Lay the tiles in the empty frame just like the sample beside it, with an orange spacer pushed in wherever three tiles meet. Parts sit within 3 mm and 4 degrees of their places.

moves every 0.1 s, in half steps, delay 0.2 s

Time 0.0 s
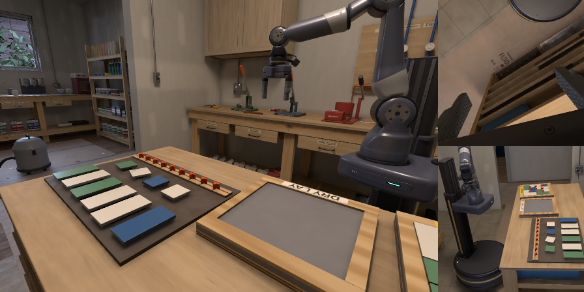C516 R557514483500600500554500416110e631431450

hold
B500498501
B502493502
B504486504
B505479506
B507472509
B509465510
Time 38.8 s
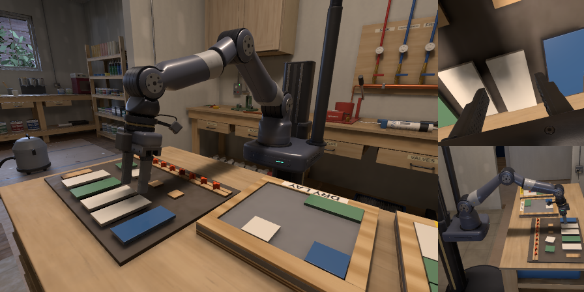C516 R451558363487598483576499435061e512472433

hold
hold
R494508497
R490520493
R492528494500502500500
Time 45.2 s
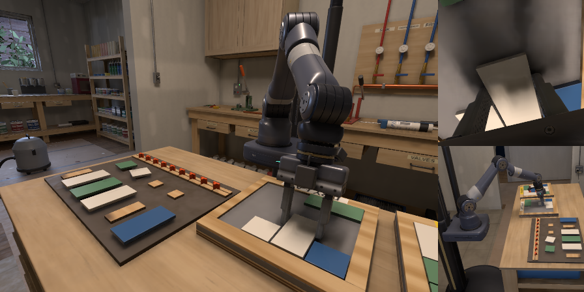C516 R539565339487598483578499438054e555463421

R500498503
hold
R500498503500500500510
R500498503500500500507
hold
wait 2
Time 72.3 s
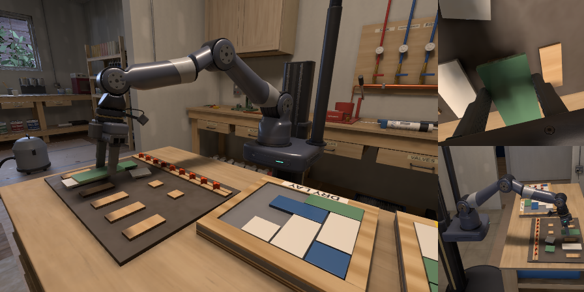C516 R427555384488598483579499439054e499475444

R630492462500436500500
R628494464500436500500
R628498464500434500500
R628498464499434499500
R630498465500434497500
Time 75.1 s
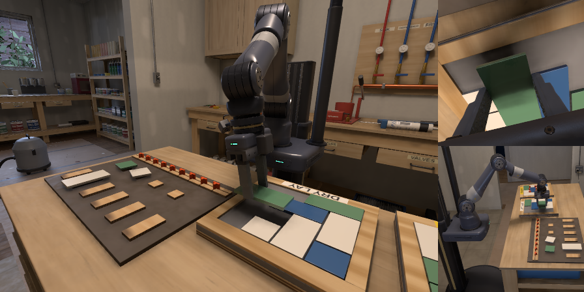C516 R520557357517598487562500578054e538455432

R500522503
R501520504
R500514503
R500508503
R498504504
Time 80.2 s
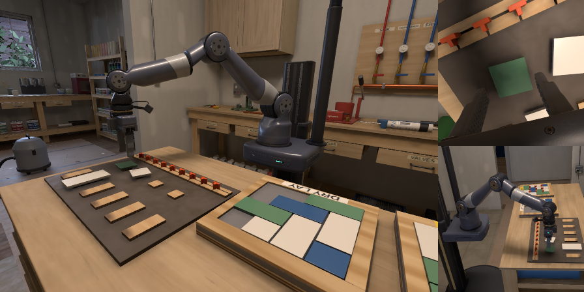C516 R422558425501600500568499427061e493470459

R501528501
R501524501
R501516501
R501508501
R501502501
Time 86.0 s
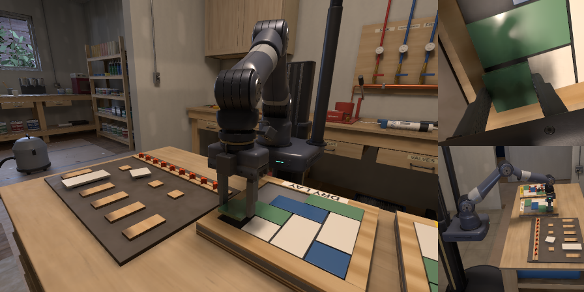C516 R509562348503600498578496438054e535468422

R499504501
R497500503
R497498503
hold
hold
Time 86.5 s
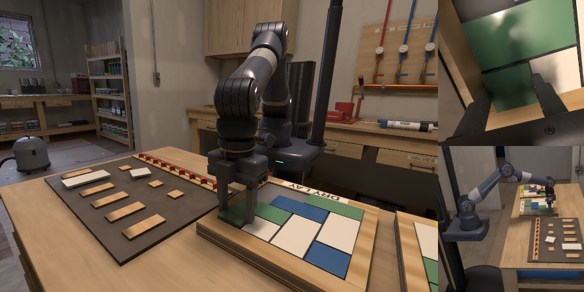C516 R509565348503600498578496438054e535470421

R500498503500500500510
R500498503500500500507
hold
hold
hold
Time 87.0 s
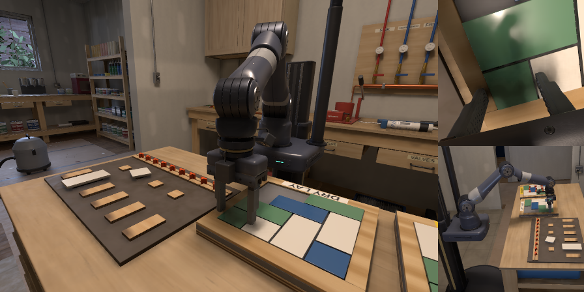C516 R509564348503600498578496438064e535470421

hold
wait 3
R500488503
R497476503
R490458507
R477446516
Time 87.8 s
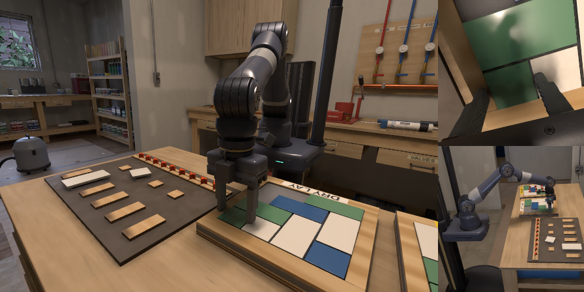C516 R509564348503600498578496438061e535469421

R445444533499500501500
R414452549497500503500
R398472558497500503500
R394486562496502504500
R389494564494502506500
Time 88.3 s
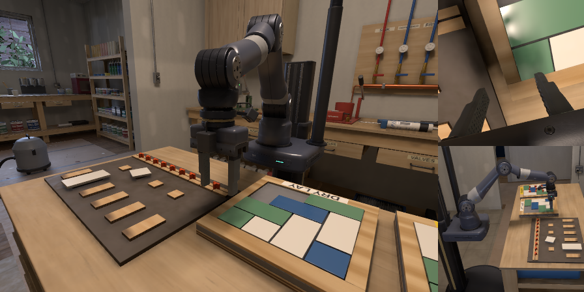C516 R497551354502600497578496438061e531463428

R391498562494502506500
R391500562496502507500
R389498564496502507500
R391498562496502507500
R392498561496502507500
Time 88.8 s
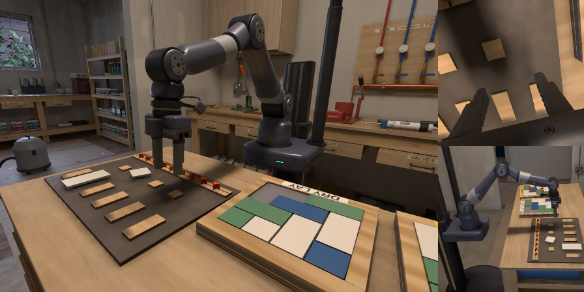C516 R467550371497600492577497437061e518461437

R388498562496502507500
R392500561494502506500
R391506562494502508500
R394514560496502507500
R402522554497502506500
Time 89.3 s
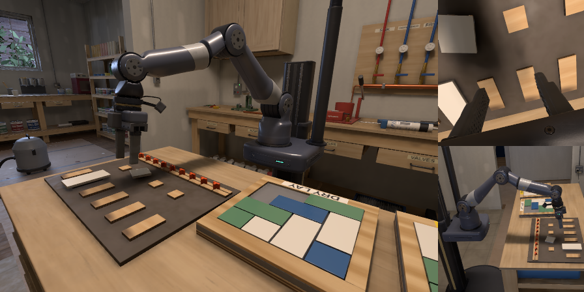C516 R436550388492599487576498435061e504467446

R414528549496500504500
R438526537496500504500
R460522524
R483510511
hold
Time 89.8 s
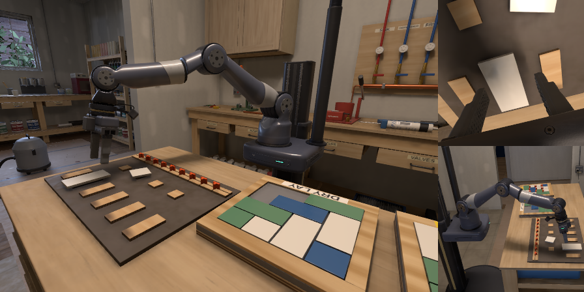C516 R411556402488598483576499435061e491480452

hold
hold
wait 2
R503498500
R504498499
hold
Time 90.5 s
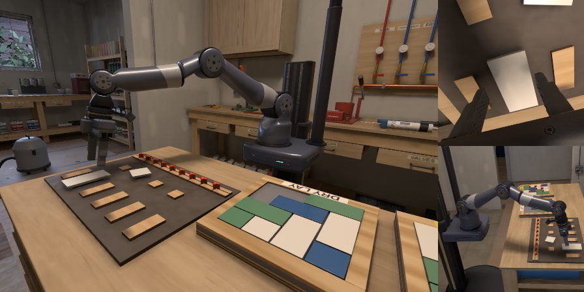C516 R408558403487598483576499435061e489482452

hold
hold
R497508494
R492520488
R493528490
R496528496
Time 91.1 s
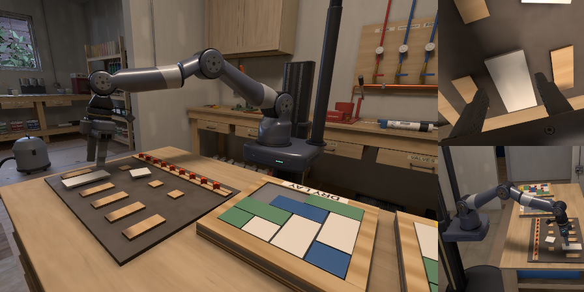C516 R408559402487598483576499435061e489483451

R497526497
R497524497
R499518499
R500508500
hold
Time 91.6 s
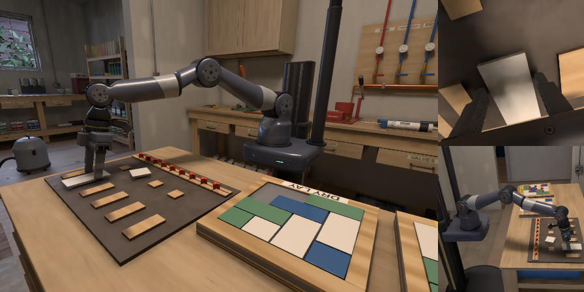C516 R407567400487598483576499435061e487490450

R501500501500500500460
R501500501500500500460
R501498501500500500460
R501498501500500500490
R501498501500500500490
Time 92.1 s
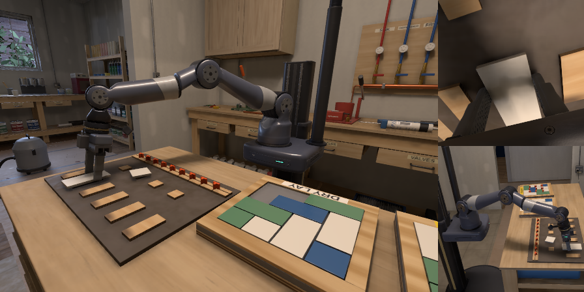C516 R406568400487598483576499435055e487491450

R501498501500500500490
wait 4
R501488501
R503476500
R508454500
R518434499
R548422493
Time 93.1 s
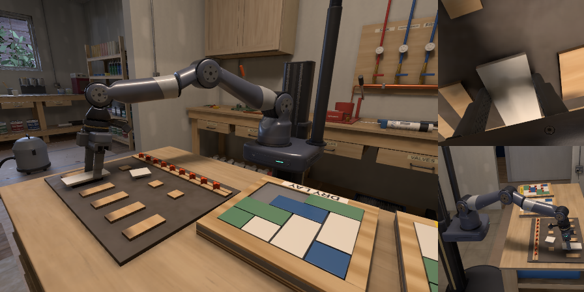C516 R407566400487598484576499435054e487491450

R582426488
R609444484
R624470482500498500500
R628488481
R628496481
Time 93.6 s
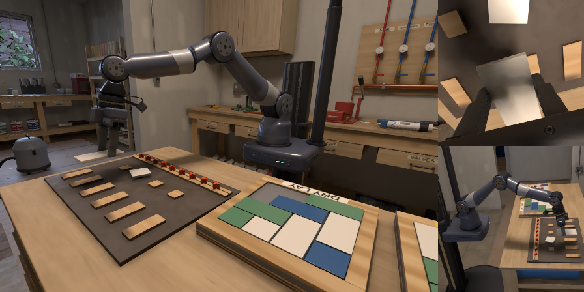C516 R423548397487598483576499435054e500467451

R629500482
R629500482501498499500
R629498482
R631498481499498499500
R631498481
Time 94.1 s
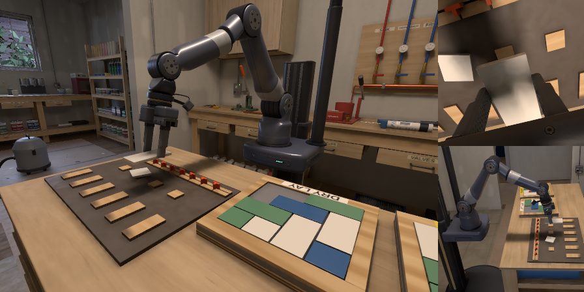C516 R459547391487598484577500436054e521449452

R629498482
R629498482501498499500
R628500481
R628506481499498499500
R626512482
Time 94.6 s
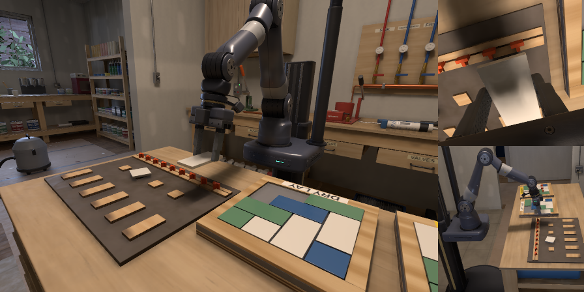C516 R494547386487598484577500437054e539440454

R621518482
R605526483
R577526488
R547520494
R523510498
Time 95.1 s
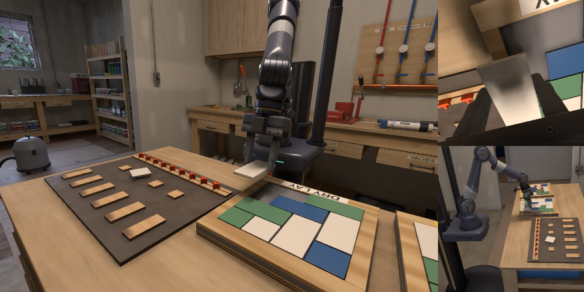C516 R528551380487598483578499437054e552439452

R506502500500498500500
hold
hold
hold
hold
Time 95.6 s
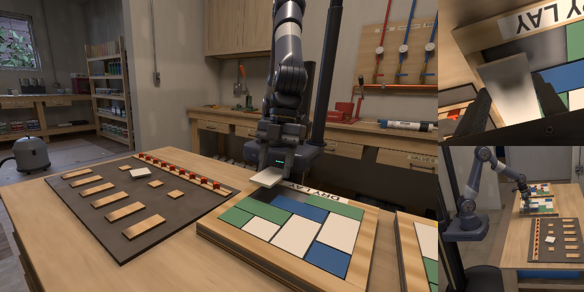C516 R534554379488598483578499438054e554439450

R497498503
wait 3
R499510501
R499522501
R500526503
R500526503
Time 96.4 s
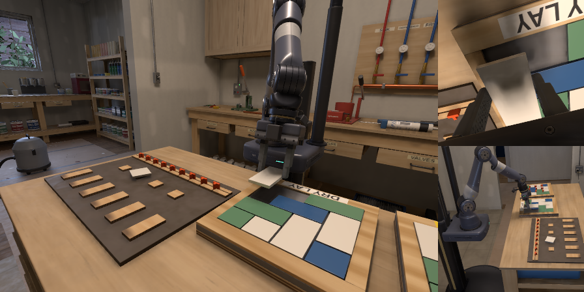C516 R534555379488598483578499438054e554440449

R500524503
R499520501
R499514501
R500510503
hold
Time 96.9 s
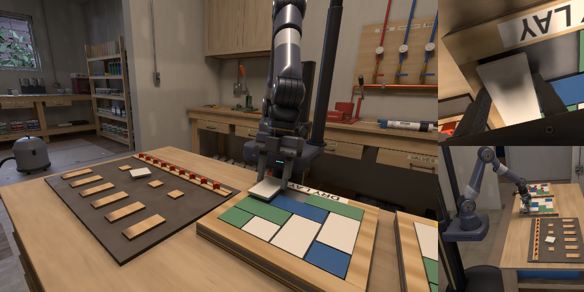C516 R534563379488598483578499438054e553442445

R500500506
R498500504
hold
hold
hold
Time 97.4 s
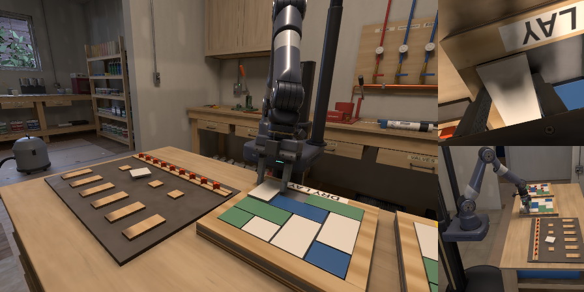C516 R534564380488598483578499438054e552443444

R500498503500500500510
R500498503500500500507
hold
hold
hold
hold
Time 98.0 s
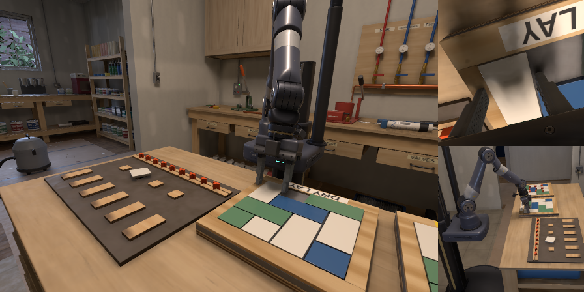C516 R534564380488598484578499438061e552443444

R499490501
R497476503
R489458505
R474444511
R441444520501504499500
R410454530503508497500
R390472535504510496500
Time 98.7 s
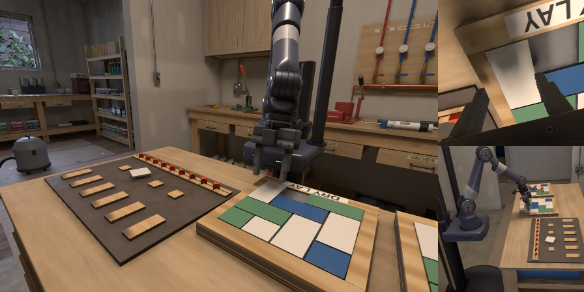C516 R531556381488598484578499438061e552440450

R383486539506512494500
R380496539506514494500
R380500539506514494500
R382500541507514496500
R382500541506514497500
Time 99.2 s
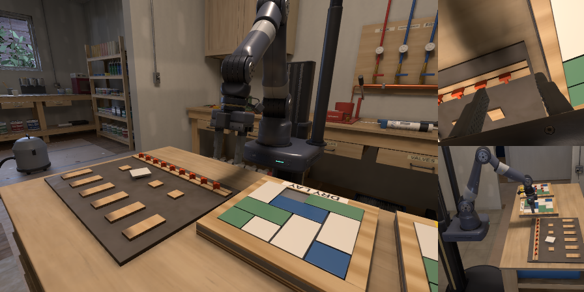C516 R502549390491599489572499430061e541439455

R383500539504514496500
R383500539506514494500
R382506538506514494500
R384514538506514494500
R392522537506514494500
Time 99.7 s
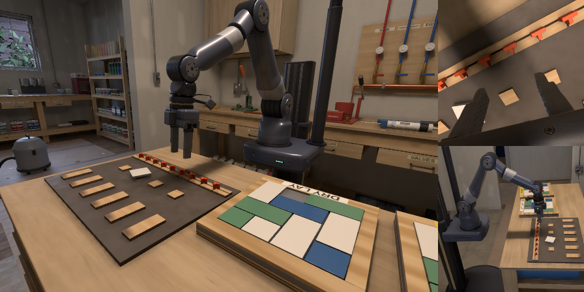C516 R469549401496600495562499421061e523447454

R409528532504512496500
R431528524
R459522515500502500500
R483512508
hold
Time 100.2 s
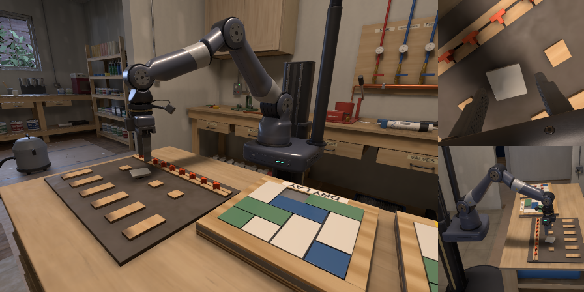C516 R442556409501600499553499415061e505461453

hold
hold
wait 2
R503498500
hold
R503498500
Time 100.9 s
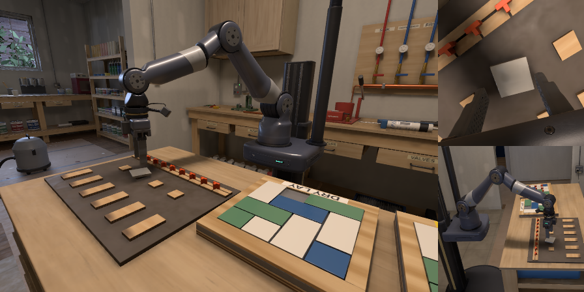C516 R439558410500600499552499415061e503463453

hold
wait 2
R497510500
R496522498
R496530498500502500500
R499530499
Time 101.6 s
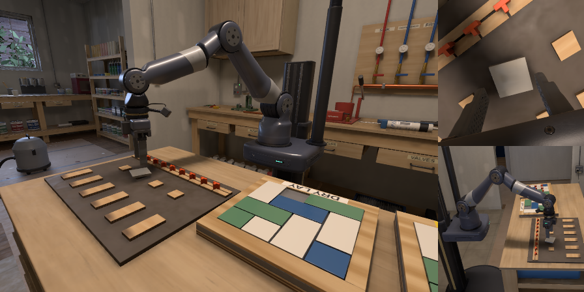C516 R439558410500600499552499415061e503463452

R500528500
R501524501
R501516501
R501508501
hold
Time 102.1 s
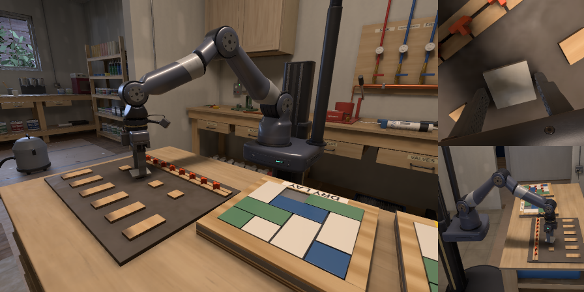C516 R439567409500600499552499414061e500467450

hold
R501498501500500500460
R501498501500500500460
R501498501500500500460
R501498501500500500490
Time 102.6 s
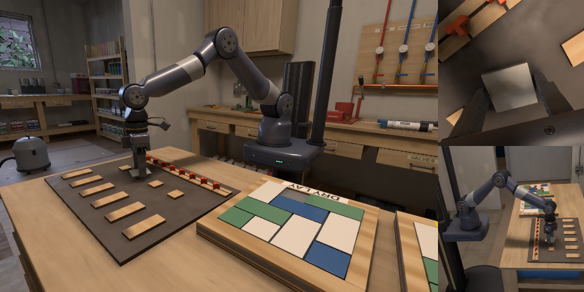C516 R439568409500600499552499414056e500468450

R501498501500500500490
R501498501500500500490
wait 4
R501490501
R503478503
R507454502
R516434496
